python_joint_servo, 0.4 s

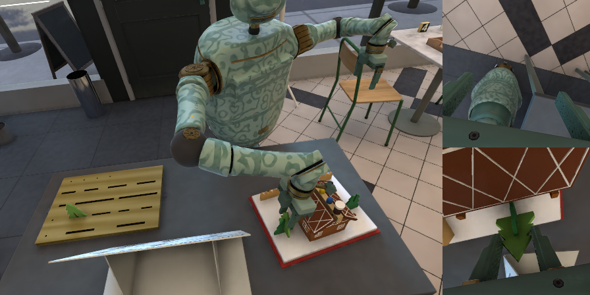R joints 102 41 -105 96 121 -104 18, 505 -243 90, -5 -15 -99, 94 -34 0, 39. L joints 137 103 -112 132 147 -137 145, 298 433 200, 0 0 -100, 88 -48 0, 110. Torso joints 296. Base. Camera 736 -600 763, -61 40 -69, 60 80 -7
right.servo_j([1.773, 0.711, -1.825, 1.676, 2.105, -1.814, 0.310])
right.gripper.move(0.039)
left.servo_j([2.396, 1.794, -1.949, 2.304, 2.561, -2.389, 2.523])
left.gripper.move(0.110)
torso.move(0.296)
base.move(0.000, 0.000, 0.000)

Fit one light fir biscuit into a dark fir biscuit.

right.servo_j([1.726, 0.705, -1.825, 1.663, 2.049, -1.774, 0.295])
right.gripper.move(0.037)
left.servo_j([2.396, 1.793, -1.950, 2.303, 2.560, -2.389, 2.523])
